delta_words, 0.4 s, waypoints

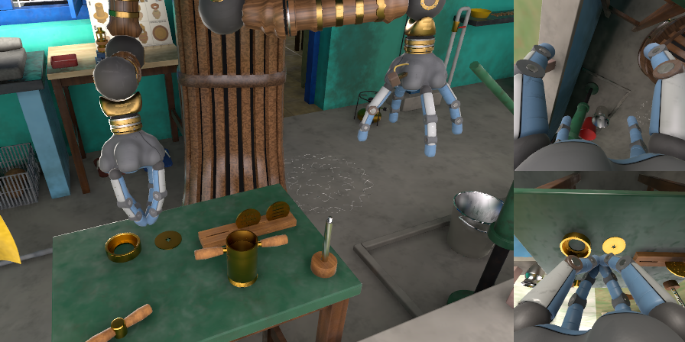R -231 535 659, 12 95 -28, 92 -22 -33, 2, tips 0 -11 180, 11 0 180, 0 11 180, -12 0 180. L 357 424 835, 7 99 -12, -100 6 -5, 195, tips 0 110 179, 110 0 179, 0 -110 179, -110 0 179. Base. Camera 609, 0 54 84, 100 -1 0

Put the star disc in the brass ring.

R right 43 down 1 away 2 tipaway 16 tipleft 7 close 2t500504497i494501496m499493496r506500496 L right 2 down 1 tipaway 0 B500500500
